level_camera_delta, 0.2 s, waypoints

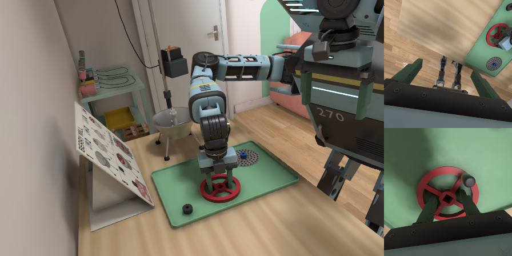R 12 564 703, 0 100 0, 100 0 9, 51. L 260 257 541, 0 100 0, -56 0 83, 110. Base. Camera 1442, -6 45 89, 99 14 0

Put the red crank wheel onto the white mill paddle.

R500498500500500500460 L500500500 B500500500
